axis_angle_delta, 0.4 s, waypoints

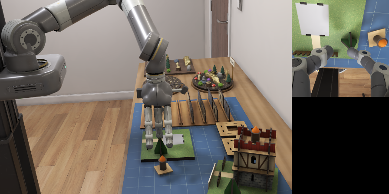R 482 -180 101, 0 -1 -100, -15 -99 1, 27, tips 0 -26 176, 30 125 157, 0 24 178, -30 124 158. Base. Camera 357 -1173 624, 8 92 -37, 99 -12 -8

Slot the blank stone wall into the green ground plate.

position: 0.0 0.0 1.9; rotation: 0.91 -0.22 0.34 0.4; gripper: 2.8; thumb: 0.0 -0.1 0.0; index: 0.0 0.0 0.0; middle: 0.0 0.1 0.1; ring: 0.0 0.1 0.0
base: 0.0 0.0 0.0
